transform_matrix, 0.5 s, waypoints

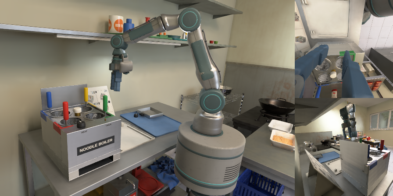R 342 401 350, -16 11 -98, -98 5 17, 44. Base. Camera -630 805 602, 82 -51 -27, -51 -86 6
matrix: -0.073 -0.984 -0.163 0.342 -0.992 0.055 0.110 0.401 -0.099 0.170 -0.980 0.350; gripper: 0.044
base: 0.000 0.000 0.000

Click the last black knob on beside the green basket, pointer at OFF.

matrix: -0.816 -0.577 -0.045 0.431 -0.569 0.814 -0.121 0.294 0.107 -0.073 -0.992 0.285
